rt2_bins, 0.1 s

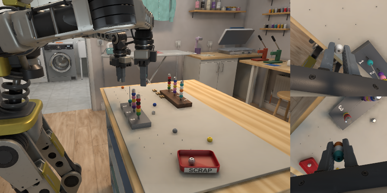R 432 -135 1017, 0 0 -100, 45 89 0, 17. L 405 189 949, 0 0 -100, 56 -83 0, 17. Base. Camera 228 -818 1213, 28 90 -33, 96 -29 0

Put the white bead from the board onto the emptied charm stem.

0 128 128 128 128 128 128 255 130 111 134 128 128 110 254 128 128 128
